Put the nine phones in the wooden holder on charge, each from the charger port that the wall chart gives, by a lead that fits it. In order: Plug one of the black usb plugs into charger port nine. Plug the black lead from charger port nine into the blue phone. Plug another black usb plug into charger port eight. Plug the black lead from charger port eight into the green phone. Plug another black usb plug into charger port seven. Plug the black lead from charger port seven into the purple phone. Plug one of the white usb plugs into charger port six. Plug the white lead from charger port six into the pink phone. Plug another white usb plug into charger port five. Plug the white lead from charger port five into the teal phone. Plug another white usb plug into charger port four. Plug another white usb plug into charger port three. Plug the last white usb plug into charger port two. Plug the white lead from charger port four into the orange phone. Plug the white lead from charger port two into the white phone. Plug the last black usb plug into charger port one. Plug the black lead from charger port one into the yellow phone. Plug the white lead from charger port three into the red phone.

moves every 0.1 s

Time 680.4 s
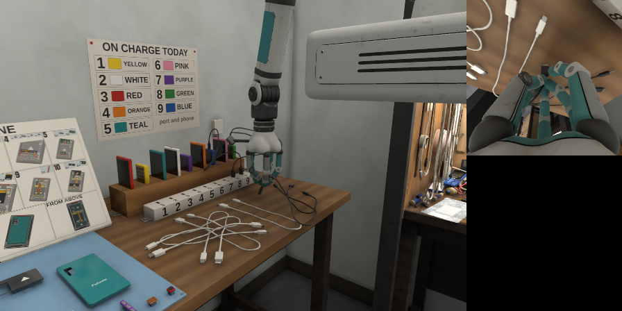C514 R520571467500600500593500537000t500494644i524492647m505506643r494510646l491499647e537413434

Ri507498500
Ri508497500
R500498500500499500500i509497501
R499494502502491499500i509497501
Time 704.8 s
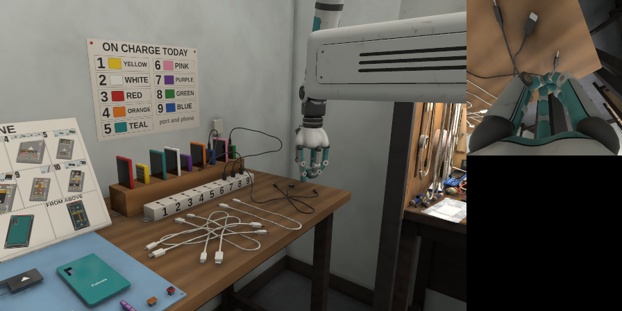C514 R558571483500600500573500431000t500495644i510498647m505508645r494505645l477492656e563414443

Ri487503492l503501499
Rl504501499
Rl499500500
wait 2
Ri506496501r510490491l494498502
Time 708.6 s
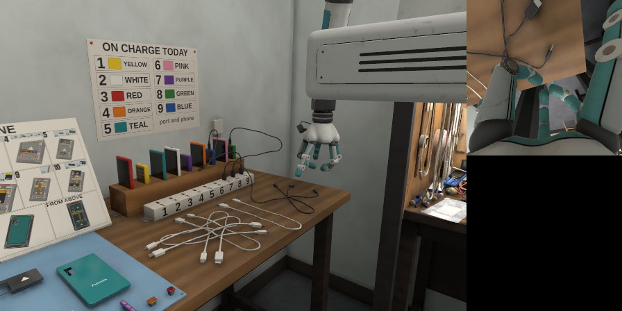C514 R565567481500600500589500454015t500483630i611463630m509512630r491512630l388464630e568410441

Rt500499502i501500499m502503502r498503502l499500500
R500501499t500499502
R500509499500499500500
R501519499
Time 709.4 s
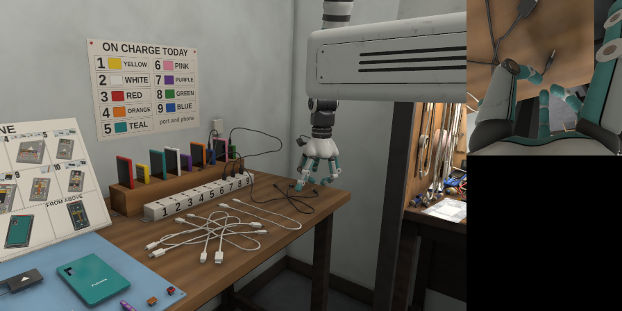C514 R565580481500600499589500454020t500482633i612463629m511515632r489514632l387464629e567421447

R500521499
R500517499501499500500
R500512500
R501507499
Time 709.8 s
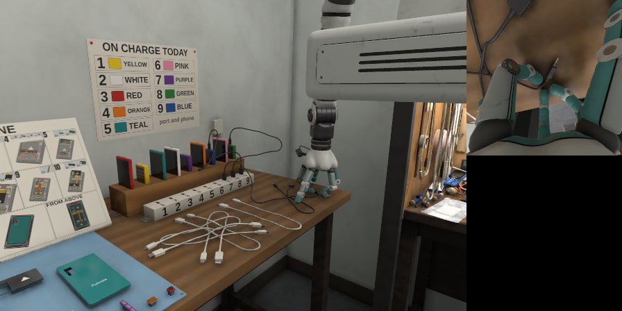C514 R565588481500600500589500455020t500482633i612463629m511515632r489514632l387464629e567428450

R501503499
hold
hold
Rt500503500m499498500r502498500
Rt500505500m497496500r503496500
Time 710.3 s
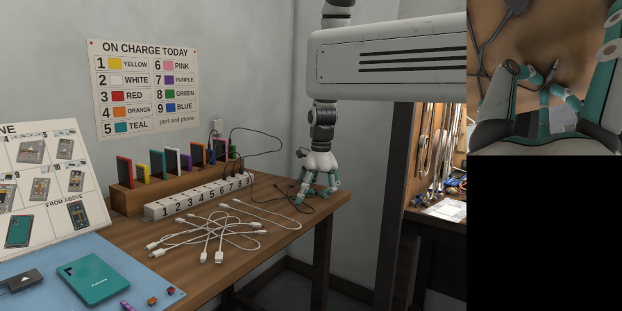C514 R565588481500600500589500455018t500484632i612463629m510514632r490514632l387464629e567429450

hold
Rt500504501m497497501r502496501
Rt500504501m497497501r502497501
Rt500504501m497497501r502497501
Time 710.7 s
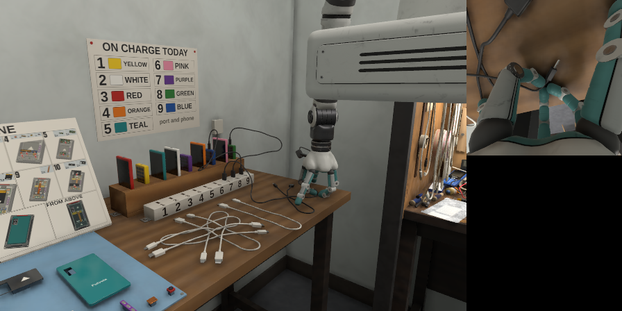C514 R565588481500600500589500455007t500489633i612463629m507510633r493510633l387464629e567429450

Rt500505500m497496500r503496500
Rt500505500m497496500r503496500
Rt500505500m496495501r504496501
Rt500505500m498498500r505495502
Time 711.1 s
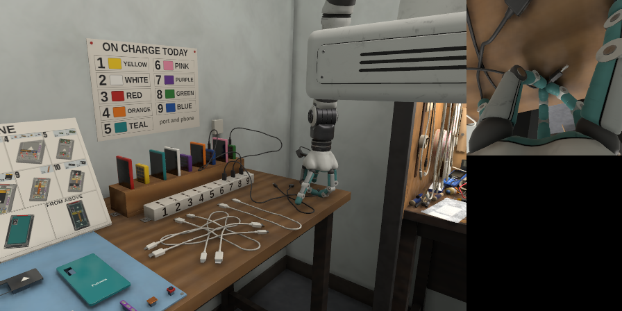C514 R565588481500600500589500455002t500493634i612463629m506508635r493507634l387464629e567428450

Rt500500499m499500499r504496500
Rt500508494i498501502m495493494r506494494l502500501
Rt500514487i496501504m491488488r509490488l504501504
Rt500519482i494502505m489485485r512487484l506502505
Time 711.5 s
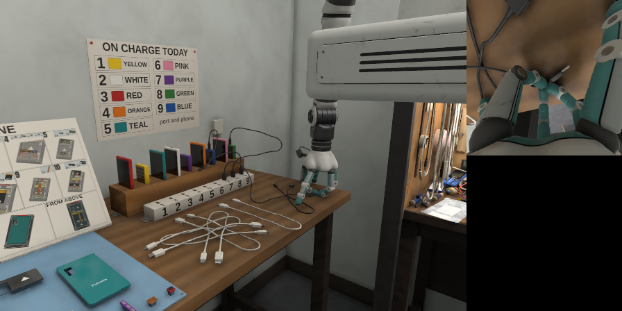C514 R565588481500600500589500455000t500493634i611464631m505506633r494506634l390464631e567428450

Ri494502505l506502505
Ri494502505r511486485l506502505
Rt500518484i494502505l506502505
Ri494502505l506502505
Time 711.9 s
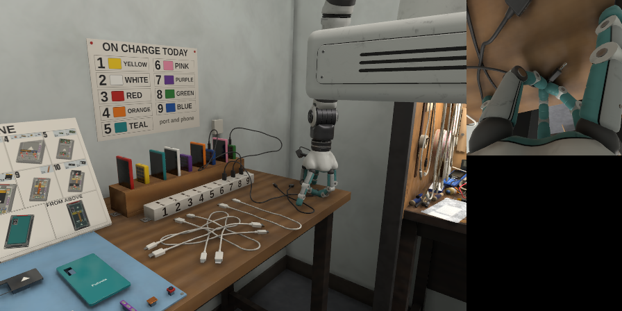C514 R565588481500600500589500455000t500494634i606465635m505506633r494506634l394465635e567428450

hold
Ri494502505l506502505
R500499499
R500493499
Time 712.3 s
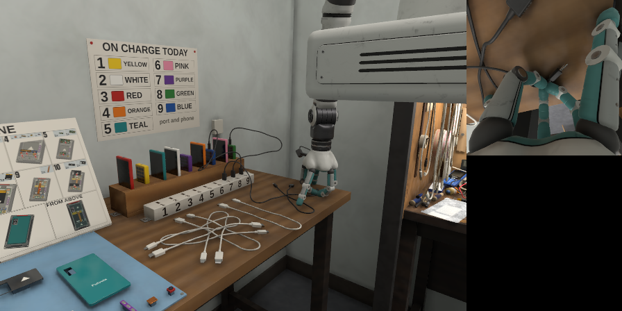C514 R565587481499600500589501455000t500494634i604466637m505506633r494506634l396467637e567428450

R500485499500503500500
R499477499500510500500t500517484m490487486r511487485
R498473499500515500500t500513488i498501501m492490490r509490489l501500501
R497472499499516499500t500509492i498501501m494493494r507493493l501500501
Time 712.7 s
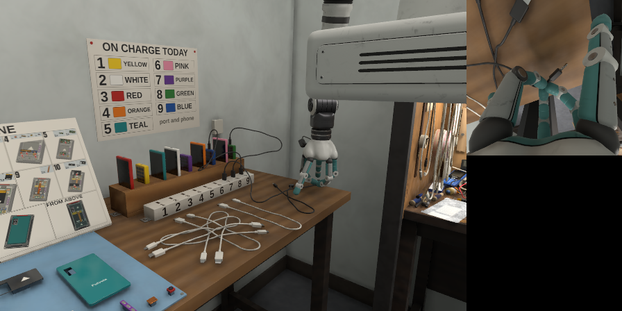C514 R564578481499600500581501442000t500494634i599468641m505506633r494506634l401468641e567421447

R497472500499516500500
R497473501500517500500i497501502m494493493
R498473501500517500500t500510492i496501502l499500499
R498473500500516500500t500511491m494492492r507492491
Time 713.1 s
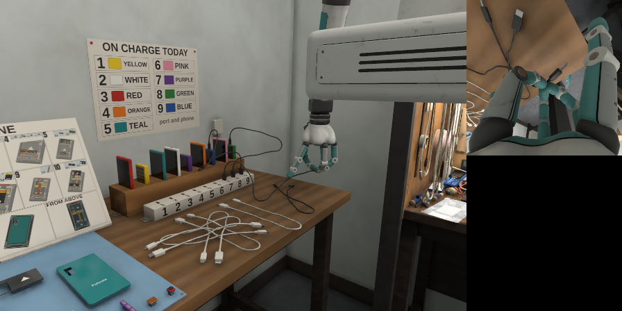C514 R563567482500600500565500424000t500494634i595469643m505506634r494506634l404469642e567412442

R497473500500516500500t500510491m494492493r507492492
R497473500500516500500t500511490i498501501m493491492r508491491
R497473500500516500500t500513488i497501501m492490490r508490489
R497473500500516500500t500515487m491489489r509489488
